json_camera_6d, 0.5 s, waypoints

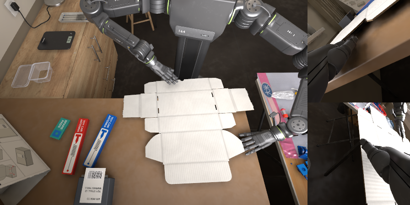R 47 -142 894, 7 47 88, 90 35 -26, 24, tips 46 87 62, 22 119 83, 4 129 86, -15 122 82, -33 104 71. L 426 186 748, -29 53 80, 90 -12 41, 25, tips 46 -87 63, 22 -120 82, 3 -129 86, -15 -122 81, -34 -104 70. Base. Camera 1560, -3 -46 -89
{"right": {"position": [0.047, -0.142, 0.894], "rotation": [0.427, -0.812, 0.399, 0.902, 0.347, -0.258], "gripper": 0.024, "thumb": [0.046, 0.087, 0.062], "index": [0.022, 0.119, 0.083], "middle": [0.004, 0.129, 0.086], "ring": [-0.015, 0.122, 0.082], "little": [-0.033, 0.104, 0.071]}, "left": {"position": [0.426, 0.186, 0.748], "rotation": [-0.310, -0.843, 0.440, 0.904, -0.118, 0.411], "gripper": 0.025, "thumb": [0.046, -0.087, 0.063], "index": [0.022, -0.120, 0.082], "middle": [0.003, -0.129, 0.086], "ring": [-0.015, -0.122, 0.081], "little": [-0.034, -0.104, 0.070]}, "base": [0.000, 0.000, 0.000]}

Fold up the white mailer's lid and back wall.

{"right": {"position": [0.119, -0.078, 0.860], "rotation": [0.700, -0.641, 0.315, 0.690, 0.493, -0.531], "gripper": 0.024, "thumb": [0.046, 0.088, 0.062], "index": [0.023, 0.121, 0.080], "middle": [0.004, 0.128, 0.086], "ring": [-0.015, 0.122, 0.081], "little": [-0.034, 0.105, 0.070]}, "left": {"position": [0.426, 0.187, 0.748], "rotation": [-0.310, -0.843, 0.440, 0.904, -0.118, 0.411], "gripper": 0.025, "thumb": [0.047, -0.087, 0.063], "index": [0.023, -0.120, 0.082], "middle": [0.003, -0.129, 0.086], "ring": [-0.015, -0.124, 0.080], "little": [-0.034, -0.104, 0.071]}, "base": [0.000, 0.000, 0.000]}
